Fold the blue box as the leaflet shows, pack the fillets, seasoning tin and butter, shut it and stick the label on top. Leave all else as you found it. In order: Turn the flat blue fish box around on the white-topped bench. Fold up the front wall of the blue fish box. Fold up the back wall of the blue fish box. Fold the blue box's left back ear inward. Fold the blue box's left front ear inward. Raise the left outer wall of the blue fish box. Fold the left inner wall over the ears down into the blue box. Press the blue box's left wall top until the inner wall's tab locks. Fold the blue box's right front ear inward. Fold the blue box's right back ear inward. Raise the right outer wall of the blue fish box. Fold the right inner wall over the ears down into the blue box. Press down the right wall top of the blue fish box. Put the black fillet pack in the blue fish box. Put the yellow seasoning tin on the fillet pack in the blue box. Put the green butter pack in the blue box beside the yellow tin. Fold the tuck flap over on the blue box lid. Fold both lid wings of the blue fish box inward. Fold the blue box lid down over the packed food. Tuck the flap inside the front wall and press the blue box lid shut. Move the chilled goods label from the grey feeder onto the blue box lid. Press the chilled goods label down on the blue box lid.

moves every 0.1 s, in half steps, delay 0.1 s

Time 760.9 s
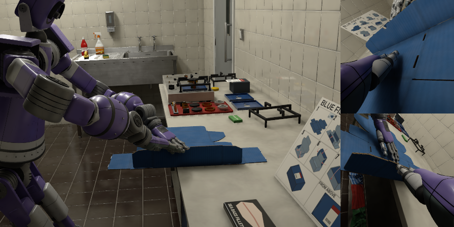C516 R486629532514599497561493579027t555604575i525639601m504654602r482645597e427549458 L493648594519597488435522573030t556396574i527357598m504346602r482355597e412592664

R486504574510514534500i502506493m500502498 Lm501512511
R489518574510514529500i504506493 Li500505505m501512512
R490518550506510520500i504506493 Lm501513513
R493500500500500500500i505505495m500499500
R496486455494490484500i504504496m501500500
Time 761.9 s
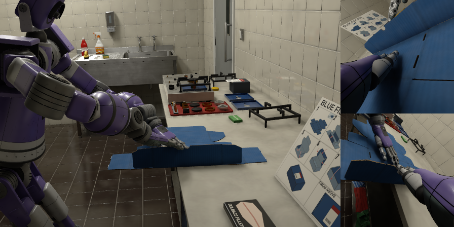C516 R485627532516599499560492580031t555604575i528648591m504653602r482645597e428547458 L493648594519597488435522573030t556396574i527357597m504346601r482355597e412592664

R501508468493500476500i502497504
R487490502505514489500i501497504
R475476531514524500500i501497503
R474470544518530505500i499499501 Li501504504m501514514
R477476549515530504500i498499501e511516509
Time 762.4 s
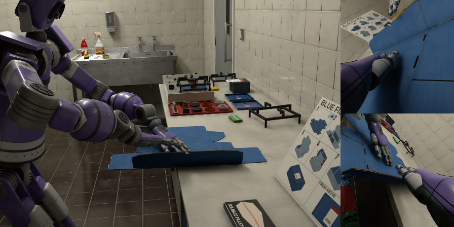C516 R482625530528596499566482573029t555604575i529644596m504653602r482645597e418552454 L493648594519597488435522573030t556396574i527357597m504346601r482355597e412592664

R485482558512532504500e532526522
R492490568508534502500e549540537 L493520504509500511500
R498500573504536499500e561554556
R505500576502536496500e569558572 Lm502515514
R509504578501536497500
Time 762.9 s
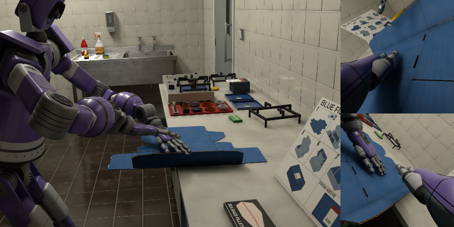C516 R480621546527596499585477548029t555604575i527644597m504653602r482645597e427560461 L493648594518598488435521573030t556396574i527357597m504346601r482355597e412592664

R511506579501536497500
R513504578501534497500 Lm501515514
R509504564499528498500
R506502534499516498500 Lm501515514
hold
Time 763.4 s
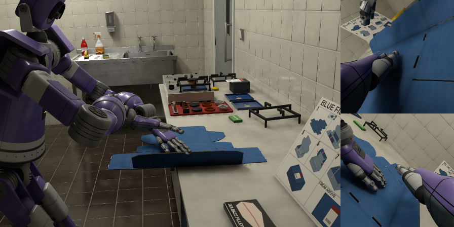C516 R482622564527596492594475522029t555604575i527644597m504653602r482645597e442575485 L493648594518598488435521573030t556396574i527357597m505346601r482355597e412592664

Lm501516514
hold
Li500504504
R500502500 L493518504m501516515
R500508500 L493496512
R501518502e501502504 L490470521i500504505
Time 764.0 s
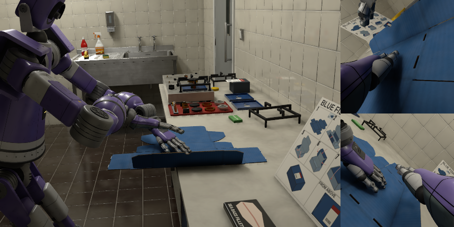C516 R482622565528596492594475521029t555604575i527644597m504653602r482645597e443576487 L493648594518598488435521573029t556396574i527357597m504347601r482355597e413592664

R502522503 L476456533509494506500
R501522504 L456456539508488502500i500497497m500512510
R499528503 L428472540508480497500i500496496m500497497
R498534501 L408492539506474494500i500496496m499488489
R498540501 L396504538506472491500i500498498m499485486
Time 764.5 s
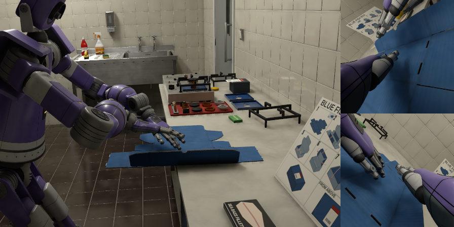C516 R482627565528596492594475521029t555604575i527644597m504653602r482645597e442578488 L484639603518598495429517568021t556396574i527358599m505363617r482355597e405589673

R498542501 L396506535506472491500
R500544500500502500500e493512507 L396506531506472491500m500495495
R499544498e494512506 L392508529506472491500
R500542500e494514506 L391510524508472490500e389496499
R499544498e492518506 L393512520509472492500
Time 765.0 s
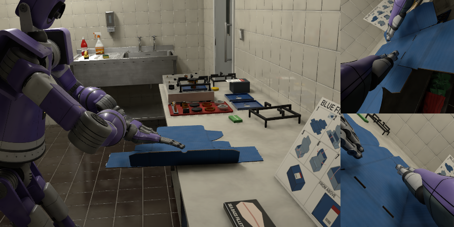C516 R482638565528596492594475521029t555604575i527644597m504653602r482645597e440582490 L457640612526596505415521549030t556396574i527356597m505347602r482355597e375590679

R500540500e492514506 L395514515506472491500
R500540500 L398520512506472491500
R500536500 L420544510506478494500
R499532498 L453568505505488497500
R500530500 L479582502
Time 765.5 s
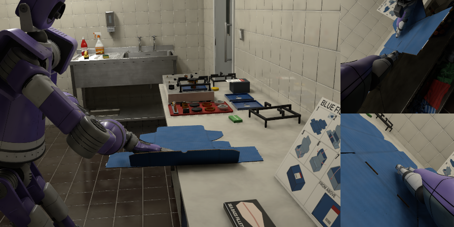C516 R482648565527596491595475521029t555604575i527644597m504653602r482645597e438586492 L432645617531594516408526529030t556396574i527356597m505347602r482355597e348588673

R500532500 L493580500e492524469
R499528498 L499556498e501518480
Rt501499501 Le503508493
Rm501496505 L503502501
Rt502498502i502495506m502495506
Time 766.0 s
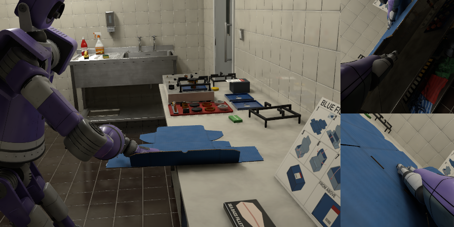C516 R483652566531595493593470520032t554605573i526647592m503657597r482646596e437588492 L429660617532593518408526528030t556396574i527356597m505347602r482355597e344592666

Rt502498503i502494507r501498502
Rm502494507
Rt502497503i502493508m502494507r501498502 L503500501
Rt502497504i502494508m502494508r500498502 L504500502500498500500
Ri503493508m502493508
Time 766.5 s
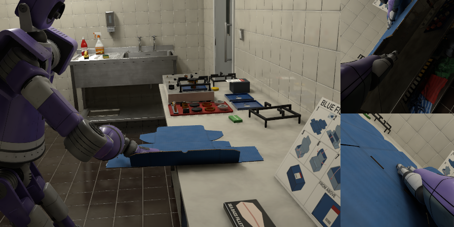C516 R483651565532595494593470520031t555605573i526647593m504656598r483645597e436588492 L429660617531593518408526528030t556396574i527356597m505347602r482355597e344592666

Ri503492509m502492509r500498503
Rt502497504i502491510m502494507r500498503
Rt502497503i502491510m502492509
Rt503497503i502491510m502492509r500499501 L523502502502502499500
Ri502491510 L567506506503502493500
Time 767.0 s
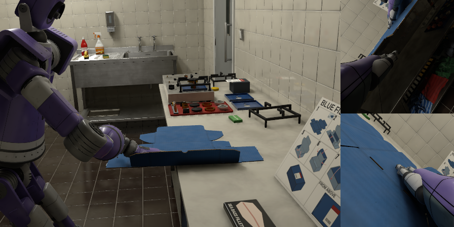C516 R483651566533594494593469520031t555604574i527645595m504655600r483644599e436588492 L430660617531593518407526527030t556396574i527356597m505347602r482355597e344592666

Rt502497503i502490510m502492509 L603508511503504491500
L619510513503504491500e578538494
L614508509503504491500e579534493
Rt502498502i502490510m502493507r500501499 L605504503503502493500
L584492497503502493500
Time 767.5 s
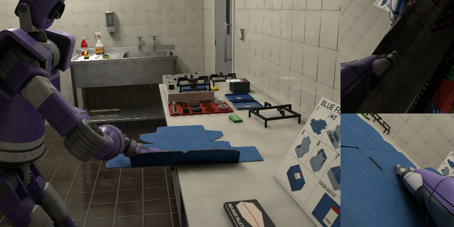C516 R483651566533594494593469520031t556603575i527644596m504654601r483644599e436588492 L453662619538590520410532531030t556396574i527356597m505347602r482355597e359600664

Rt501499501 L559472495506504494500
Ri502490511m501491509 L534460501508510494500
Ri502489511 L521454517514520496500
L516456528515528497500
L515454531516530499500r499499499
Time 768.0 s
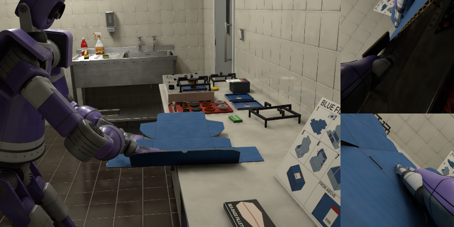C516 R483651566533594494593469520031t556603575i527645595m504654601r483645598e437588492 L467656620544587523414533540030t556396574i527356597m505347602r483356598e370601666

L518450524513530501500
Ri501488512 L522448514509532506500m498498498
Rt500499501m502491509 L527446508505532511500m498497497
Rt500500501 L533446502501530516500m498496496
Rt502499500 L536448493497524521500i499500500
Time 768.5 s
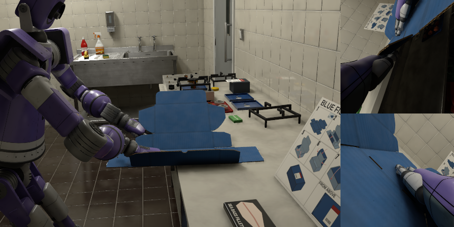C516 R483651566533594494593469520031t556603575i527644596m504654601r483645598e437588492 L472644625547586520428525565029t556396574i527357598m505348604r482355597e381585682

Ri502487512m502491510 L539450483493518526500i499500499m500499499
Rt500500501 L538456475489512531500i499497496m500501501
Ri502487513 L537458468486506533500m500502501
L526464459485500532500m500500499
Rt499500500m502491509 L514468452485496532500t497497498i501495494m500499498e554488484
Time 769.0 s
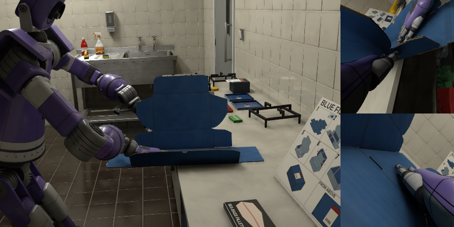C516 R483651566533594494593469520031t556603575i527644596m504654602r483645598e437588492 L479633622529595510434512574031t560399576i526360600m504348603r482355597e400572686

Ri502486513m502490509 L503474450485492529500e546496482
L498480446485488529500t493495497i503495494
Ri502486513 L494492440485486529500t491496499i504495494
Rt499501500m503490510 L493500435485486529500t496499500
R491522497t500501500m503489511 L495506460t499500501i505497496
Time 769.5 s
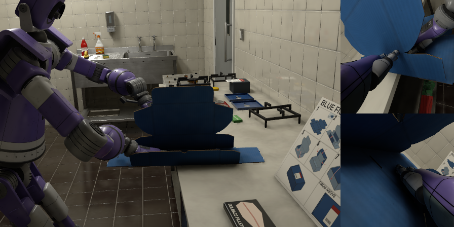C516 R484651566533594493593469519030t555603575i526644596m504654601r483645598e437588492 L479628609504600500427502569029t557396573i524357597m504347601r482355597e411572681

Ri502485514 L501506512501504494500
L495508554511512476500i505498497
L479516567515514468500i503500500
Rm503489511 L468524557514512467500i502501502
L463530549516510466500t501500500
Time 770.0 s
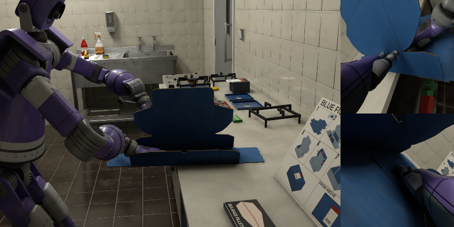C516 R484651566533594493593469519030t555604575i527644596m504653601r483645598e437588492 L478629613511599502429506571032t556396574i528352590m504347601r482355597e406571684

Ri502484515 L456540541516504466500i502505508
L450548533517498467500i504506509
R499522498 L449548524510492479500t498500500i505510515
R516526502 L456542513498490501500t499500500i506511516
R532528505m504487513 L467532508489488519500i506511515
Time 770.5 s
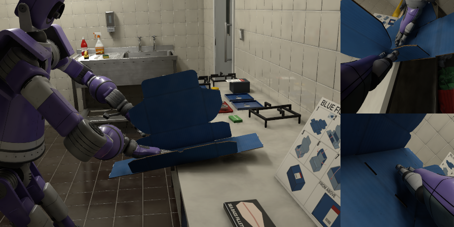C516 R484650566535594494592467519030t555604575i526644596m503655600r483645598e437588492 L468636623540591510433521571034t556396574i522349585m504347601r482355597e387573689

R546528508m505488513e525486524 L472530504487486530500i507512515
R550528507i504485513e529482526 L479526502493484533500i512513516
R550522507m503491509 L492508498504482531500i506506506
R542522506i503487511m503490510 L499488496512480528500i500498498
R542524506i503488511 L506482494518480527500i497496496
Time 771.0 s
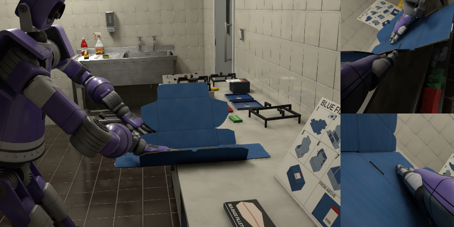C516 R493650569535593494592467520027t555604575i527641599m506651605r483645598e440587496 L461641624520598505421513560027t556396574i530361602m504347601r482355597e387572690

R542524506m501493507 L514480493521480524500i497496496
R545524506i502489510m501495505 L519480492523482523500
R537524505i502490509m500492507 L516482494519486518500
R519524500m500492507 L508492497511492509500i500499499
Ri502490509m500492507
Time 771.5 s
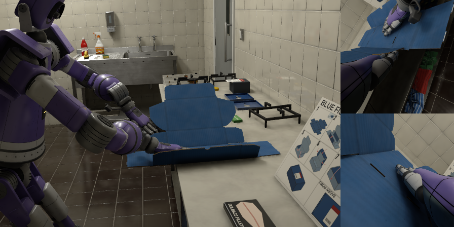C516 R503650571534594494592468520028t555604575i527642599m506652604r483645598e443586501 L462635623498597523412487546030t556396574i527357597m504347601r482355597e399578684

Rm499493507
Ri502491509m499493506
Ri502491509m499494506
hold
Ri502491509m499493507 L506504501
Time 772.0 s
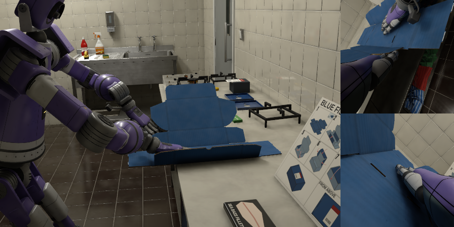C516 R504650571534594494593468521028t555604575i527643598m505652603r483645598e443586502 L462635623496597525412485544030t556396574i527356597m504347601r482355597e400578683

Ri502491509m499494506
hold
Rm499494506
hold
R501520494494502516500m498494506 Li500501500
R501508490494498528500i503491509e521474498
R498492487494494542500e530454487
R499482484494490549500m499494507e532444483 Li500501501
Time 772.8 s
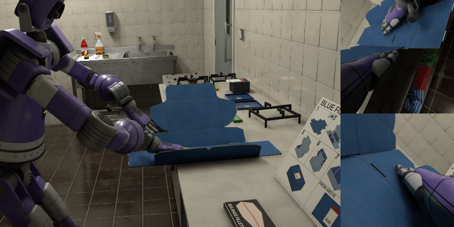C516 R504650571530595494593471522029t555604575i526643597m505653602r483645598e444584501 L462635623496597525412485544029t556396574i527357597m504347601r482355597e400578683

R498478482494490552500i502492508
R500476481494488552500m498494507
R502478482494486549500m498494506 Li500500501
R505478478494482545500i500493506 Li500498499
R506482477493480543500i499494505
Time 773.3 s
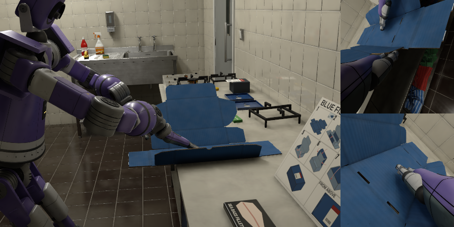C516 R503641568498600493594504533027t555604575i529640601m505653603r483645598e451571496 L462635623496597525412485544029t556396574i526358598m504347601r482355597e400578683

R510482475492476542500i499498501
R512484475493476540500i498498501m498495506 L499502498
R508494483495484529500i498500500 L490514485503496498500
R502504492i498504496 L482526469507494496500e506528479
Ri499506495m497495505 L475534459508492494500i500499499
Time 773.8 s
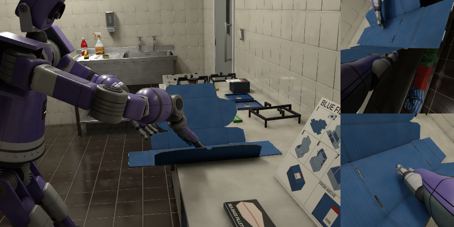C516 R505635563474596488582528549025t555604575i527636604m505653602r483645598e454563498 L462636622497597526411485543030t556396574i526357597m504347601r482355597e400579682

R497510495i500506495m498496505 L474530457508492494500i501499499
Ri500504496 L479506454505492497500
L487476448502492499500i500501500m501501501
Rm498491508 L503458443502488499500
Rm498491509 L515454440500484500500
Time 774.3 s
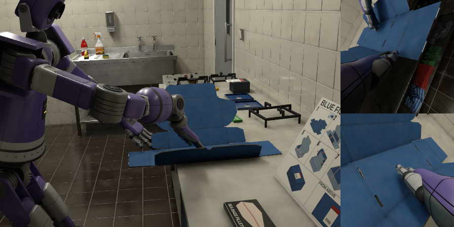C516 R504634563474596488582529550029t555604575i527643598m504654602r483645598e454563498 L456639611498595530408487536030t556396574i527356597m504347602r482355597e402589673

Rm498492507 L529458442500480500500m500499500
Rm498495504 L543466450500478500500
L554476459500478500500m500498498
L562486471500478500500
Rm498496504 L565500486502478499500e539496457
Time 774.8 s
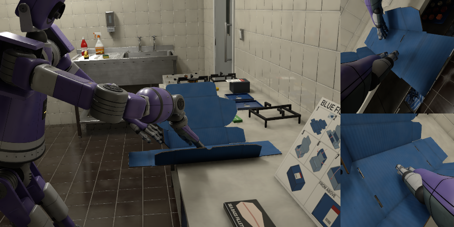C516 R505635563473596488582529550029t555604575i526643597m504653601r483645598e454563498 L464629597493595530403487518028t556396574i527357596m504349605r482355597e416596656

Rm498496504 L558510497502480499500e529494471
L527506501499490498500
Rm498497504 L486496500499506498500
L461494502500514500500r500499499
L456498505500516500500
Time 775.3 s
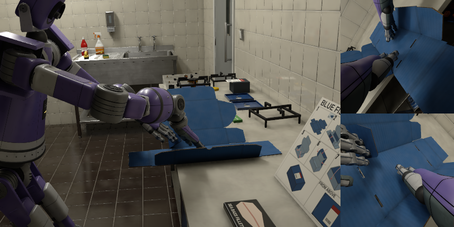C516 R505635563473595488582530550029t555604575i526643597m504654600r483645598e454563498 L472629595490595529401487508030t556396574i527357596m504346602r482355598e421596650

Rm498495506 L456504510500516500500
Rm498493508 L456506513500516500500
L462496494492514491500
Rm498493508 L475480473484512479500
Rm498493508 L508456480480514484500
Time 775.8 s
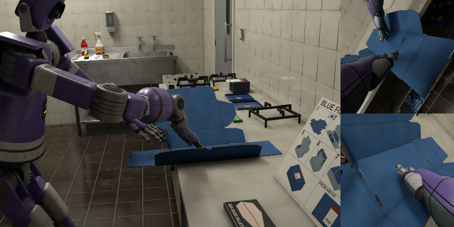C516 R504635563473596488582529550029t555604575i526643597m504654601r483645598e454563498 L461629596497596528403491522030t556396574i527357596m504346602r482355597e414596657

L548434504479514497500e520462534
L583430524482514509500
L600440532488516518500
L609458534491516523500
L613470533493516526500
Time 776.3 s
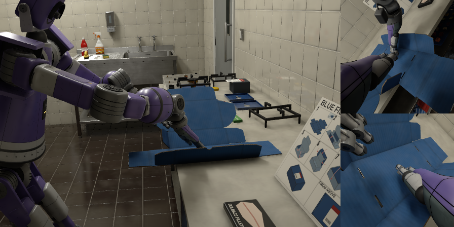C516 R505634563473596488582529550029t555604575i526643597m504653602r483645598e454563498 L474614597500599513406496535030t556396574i527357596m504346602r482355597e419587664

L616482531499518527500
L614490528502520528500
L603506521507524524500
L593518513511526524500
L577526507513526520500
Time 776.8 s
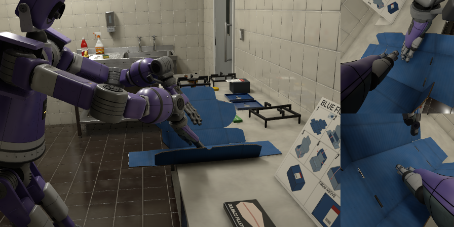C516 R505634563474596488582529550029t555604575i526643597m504653602r483645598e454563498 L502610604478597514418474551030t556396574i527357596m504346602r482355597e437575654

L572526503514524517500
L553522503513520513500
L528512503
hold
hold
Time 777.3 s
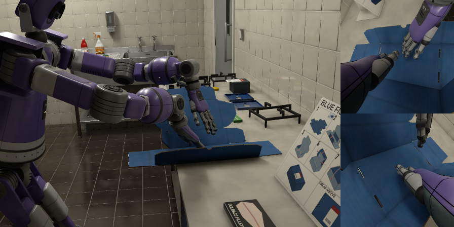C516 R505635563474596488582529550029t555604575i526643597m505653602r483645598e454563498 L517614605468591528433458561030t556396574i527357596m504346602r482355597e449564635

L501504502500500500500
Rm498493507
hold
L502510499
L503532501
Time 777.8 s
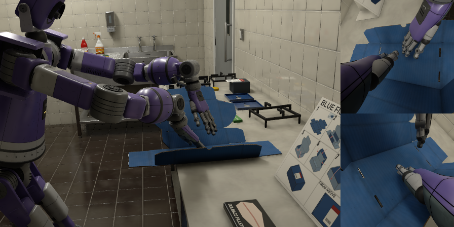C516 R505634563474596488582529550029t555604575i526643597m504653602r483645598e454563498 L517615605469591528433458561030t556396574i527357596m504346602r482355597e449564635

L503550501
L503556501
L503552498
L502552499
L502550499
